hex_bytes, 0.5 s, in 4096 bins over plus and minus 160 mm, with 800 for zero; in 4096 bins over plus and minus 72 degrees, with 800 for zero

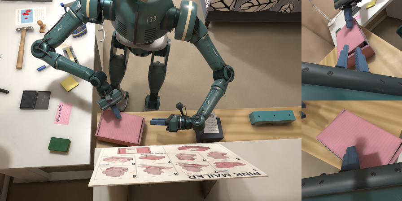R -68 1075 431, 43 71 -56, -79 0 -61, 0. L 100 1044 396, -93 35 13, 36 72 59, 17. Base. Camera 1223, 7 90 44, 100 -8 0

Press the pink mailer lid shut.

7517F88A3800800800FFF95F87E5B49517C5248B9B800800800
